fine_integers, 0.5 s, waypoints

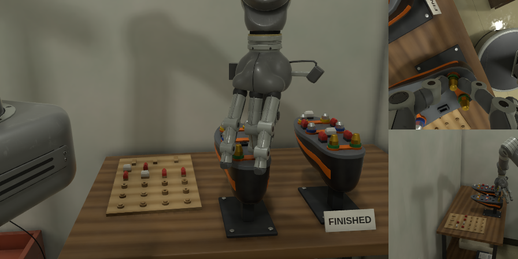R 518 -202 177, -3 0 -100, -100 5 3, 11, tips 0 -18 176, 30 100 174, 0 16 178, -30 99 174. Base. Camera -159 -379 427, 86 40 -30, 41 -91 -3
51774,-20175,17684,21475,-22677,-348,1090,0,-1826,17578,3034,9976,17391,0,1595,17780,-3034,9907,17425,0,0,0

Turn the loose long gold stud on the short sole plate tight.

51741,-20222,17684,21376,-22776,-352,2036,0,-2332,17623,3034,10407,17193,0,2043,17829,-3034,10304,17217,-7,-1,1
